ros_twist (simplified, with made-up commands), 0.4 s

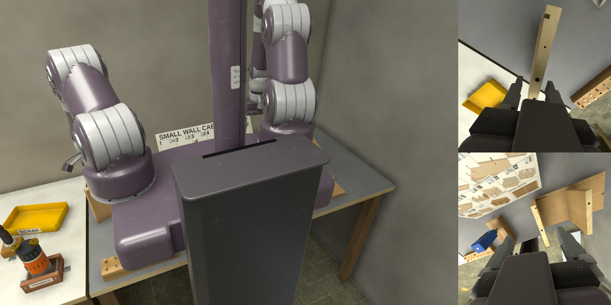R 380 -280 1124, -1 0 -100, -20 -98 0, 90. L 492 304 965, 0 0 -100, -89 -45 0, 48. Base. Camera -436 146 1659, 77 -29 -57, -37 -93 -2

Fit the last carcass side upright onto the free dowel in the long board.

right_twist: {linear: {x: 0.000, y: 0.000, z: 0.000}, angular: {x: 0.00, y: 0.00, z: 0.00}}
right_gripper: {position: 0.090}
left_twist: {linear: {x: 0.001, y: -0.002, z: -0.076}, angular: {x: 0.00, y: 0.00, z: 0.00}}
left_gripper: {position: 0.048}
cmd_vel: {linear: {x: 0.000, y: 0.000}, angular: {z: 0.000}}
